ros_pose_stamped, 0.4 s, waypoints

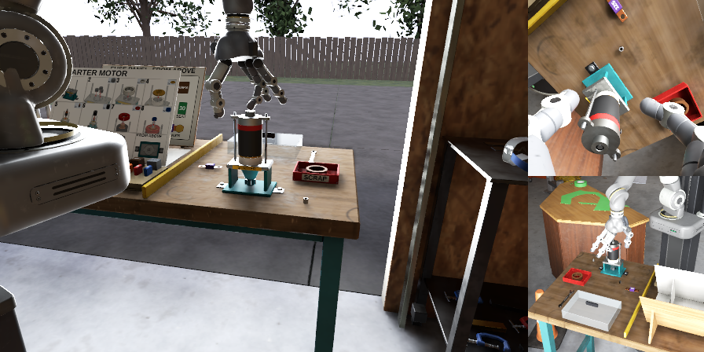R 546 2 193, -1 0 -100, 96 -28 -1, 74, tips 0 -58 176, 30 124 157, 0 39 169, -30 125 157. Base. Camera -167 -529 329, 79 50 -34, 54 -84 1
pose: {position: {x: 0.5465, y: 0.0019, z: 0.1935}, orientation: {x: -0.800, y: -0.600, z: 0.002, w: 0.003}}
gripper: {position: 0.0736}
thumb: {thumb_x: 0.0000, thumb_y: -0.0581, thumb_z: 0.1761}
index: {index_x: 0.0303, index_y: 0.1243, index_z: 0.1572}
middle: {middle_x: 0.0000, middle_y: 0.0388, middle_z: 0.1689}
ring: {ring_x: -0.0303, ring_y: 0.1247, ring_z: 0.1569}
base: {forward: 0.0000, left: 0.0000, turn_left: 0.000}

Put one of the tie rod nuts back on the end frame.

pose: {position: {x: 0.5645, y: 0.0319, z: 0.1549}, orientation: {x: -0.841, y: -0.542, z: 0.000, w: 0.003}}
gripper: {position: 0.0410}
thumb: {thumb_x: 0.0000, thumb_y: -0.0409, thumb_z: 0.1639}
index: {index_x: 0.0303, index_y: 0.1246, index_z: 0.1577}
middle: {middle_x: 0.0000, middle_y: 0.0209, middle_z: 0.1599}
ring: {ring_x: -0.0303, ring_y: 0.1250, ring_z: 0.1566}
